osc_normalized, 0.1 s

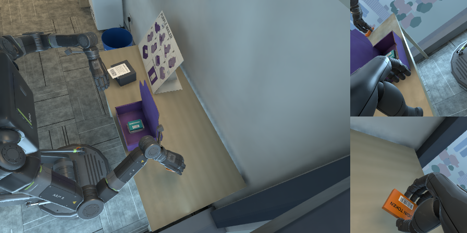R 559 -307 884, 8 0 -100, 82 -56 6, 41, tips 15 16 124, 21 72 125, 4 71 125, -13 70 122, -28 90 109. L 336 226 916, 0 0 -100, -8 100 0, 67, tips 15 -6 124, 21 -88 125, 4 -88 126, -12 -89 122, -27 -89 109. Base. Camera 318 -551 1862, 30 42 -86, 92 -37 14

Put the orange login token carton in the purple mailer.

[0.008, -0.007, -0.007, 0.000, 0.000, 0.000, 0.46, 0.000, 0.000, 0.000, 0.000, 0.000, 0.000, 0.000, 0.000, 0.000, 0.000, 0.000, 0.000, 0.000, 0.000, 0.000, 0.008, -0.007, -0.001, 0.000, 0.000, 0.000, -0.39, 0.000, 0.000, 0.000, 0.000, 0.000, 0.000, 0.000, 0.000, 0.000, 0.000, 0.000, 0.000, 0.000, 0.000, 0.000, 0.003, -0.004, 0.000]
